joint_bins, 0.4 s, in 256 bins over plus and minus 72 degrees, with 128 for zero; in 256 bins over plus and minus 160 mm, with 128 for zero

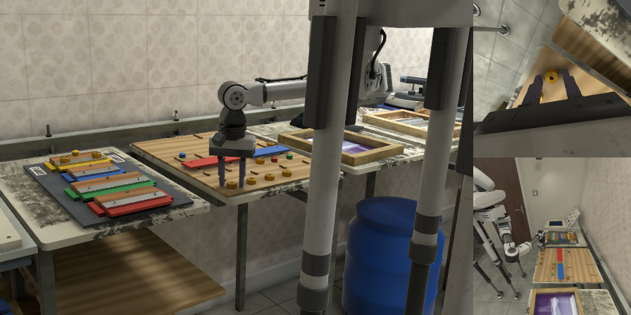R joints 65 82 -104 134 74 -86 -65, 574 15 25, 0 -1 -100, 71 71 -1, 40. Torso joints 666. Base. Camera -467 753 478, 78 -56 -29, -58 -82 3

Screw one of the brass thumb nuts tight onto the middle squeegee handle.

128 128 128 128 128 128 128 0 128 128 128 128
